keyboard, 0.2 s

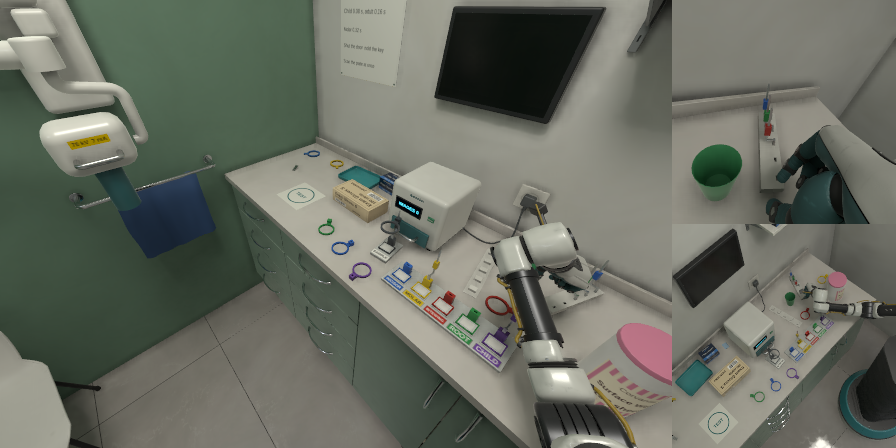R 528 532 436, 8 94 33, 99 -4 -12, 9, tips 15 30 124, 15 64 126, 6 43 74, -10 41 66, -21 39 60. Base. Camera 669, 0 64 77, 100 0 0

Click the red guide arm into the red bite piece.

> d46 f5 s3 k1 q5 j2
